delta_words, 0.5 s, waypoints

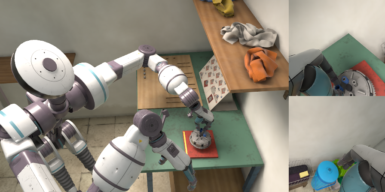R 84 893 507, 0 100 0, 75 0 -66, 119, tips 21 -14 152, 30 130 154, 6 130 155. L 287 1220 973, -12 99 -1, -99 -12 1, 2, tips 22 -42 153, 24 -73 155, 9 -55 79. Base. Camera 1351, -3 69 72, 100 4 0

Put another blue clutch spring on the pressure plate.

R left 1t500500500 L left 3 down 11 away 1 tipright 9 close 2t501491498i501509497m500500500 B500500500
